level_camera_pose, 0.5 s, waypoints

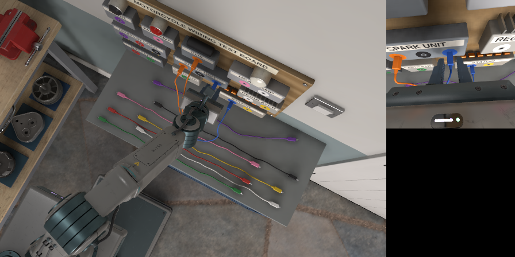R 59 1092 287, 35 68 65, 88 0 -47, 23. Base. Camera 1335, 0 99 16, 100 0 0
R515773322535568565588500453023 B500500500

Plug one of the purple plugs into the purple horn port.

R495772287513565574598500482023
